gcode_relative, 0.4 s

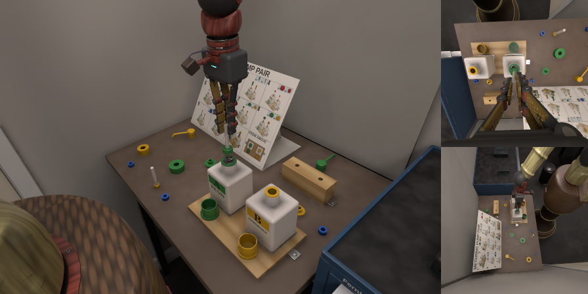R 463 265 256, 0 0 -100, -16 99 0, 8. Base. Camera 193 -232 610, 36 72 -59, 87 -49 -8

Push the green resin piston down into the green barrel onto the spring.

G91 G1 X0.2 Y-0.9 Z-15.0 A0.0 B0.0 C0.0 S0.4
